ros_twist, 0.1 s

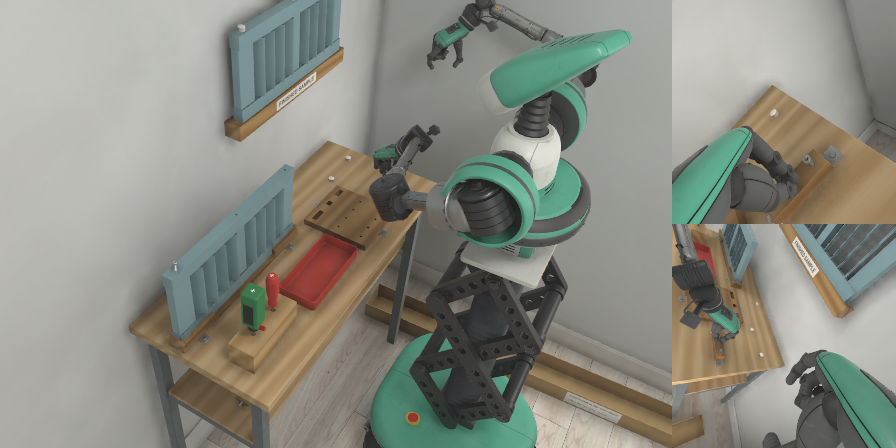R 401 -479 316, 0 0 -100, 70 71 0, 41, tips 16 9 116, 15 85 118, 6 43 74, -9 40 66, -21 39 59. L 430 -225 50, -1 0 -100, -97 26 1, 0, tips 15 -39 125, 24 -48 125, 7 -51 126, -9 -41 62, -21 -40 56. Base. Camera -174 1272 1291, 34 -65 -68, -86 -50 6

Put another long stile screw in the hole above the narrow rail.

right_twist: {linear: {x: 0.000, y: 0.000, z: 0.000}, angular: {x: 0.00, y: 0.00, z: 0.00}}
right_gripper: {position: 0.040}
right_thumb: {thumb_x: 0.000, thumb_y: 0.000, thumb_z: 0.000}
right_index: {index_x: 0.000, index_y: 0.000, index_z: 0.000}
right_middle: {middle_x: 0.000, middle_y: 0.000, middle_z: 0.000}
right_ring: {ring_x: 0.000, ring_y: 0.000, ring_z: 0.000}
right_little: {little_x: 0.000, little_y: 0.000, little_z: 0.000}
left_twist: {linear: {x: 0.007, y: 0.008, z: 0.102}, angular: {x: 0.00, y: 0.00, z: 0.00}}
left_gripper: {position: 0.000}
left_thumb: {thumb_x: 0.000, thumb_y: 0.000, thumb_z: 0.000}
left_index: {index_x: 0.000, index_y: 0.000, index_z: 0.000}
left_middle: {middle_x: 0.000, middle_y: 0.000, middle_z: 0.000}
left_ring: {ring_x: 0.000, ring_y: 0.000, ring_z: 0.000}
left_little: {little_x: 0.000, little_y: 0.000, little_z: 0.000}
cmd_vel: {linear: {x: 0.000, y: 0.000}, angular: {z: 0.00}}
